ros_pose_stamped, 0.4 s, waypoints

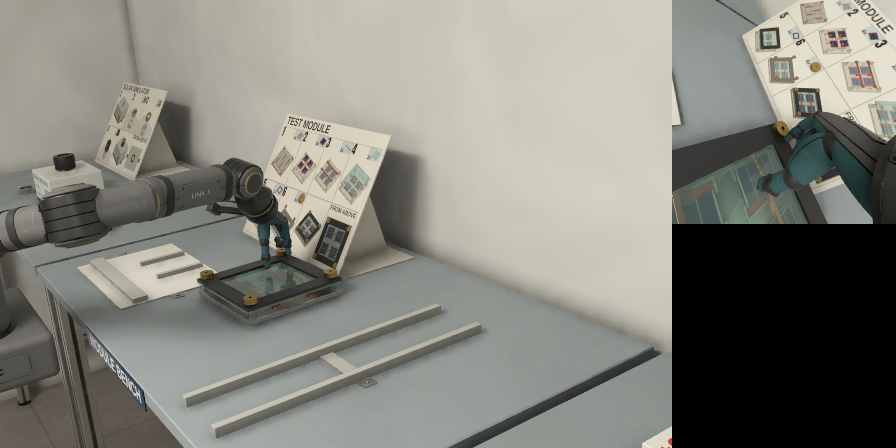R 617 -71 50, 1 0 -100, 87 50 0, 40, tips 13 4 105, 10 78 105, 5 36 62. Base. Camera -25 -1369 565, 49 82 -30, 84 -54 -8
pose: {position: {x: 0.6166, y: -0.0715, z: 0.0504}, orientation: {x: 0.500, y: 0.866, z: 0.001, w: 0.003}}
gripper: {position: 0.0399}
thumb: {thumb_x: 0.0126, thumb_y: 0.0044, thumb_z: 0.1049}
index: {index_x: 0.0098, index_y: 0.0776, index_z: 0.1047}
middle: {middle_x: 0.0053, middle_y: 0.0362, middle_z: 0.0619}
base: {forward: 0.0000, left: 0.0000, turn_left: 0.000}

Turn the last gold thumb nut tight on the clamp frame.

pose: {position: {x: 0.6200, y: -0.0753, z: 0.0505}, orientation: {x: 0.498, y: 0.867, z: 0.003, w: 0.003}}
gripper: {position: 0.0363}
thumb: {thumb_x: 0.0126, thumb_y: 0.0046, thumb_z: 0.1049}
index: {index_x: 0.0128, index_y: 0.0718, index_z: 0.1056}
middle: {middle_x: 0.0053, middle_y: 0.0367, middle_z: 0.0618}
base: {forward: -0.0001, left: 0.0006, turn_left: 0.000}
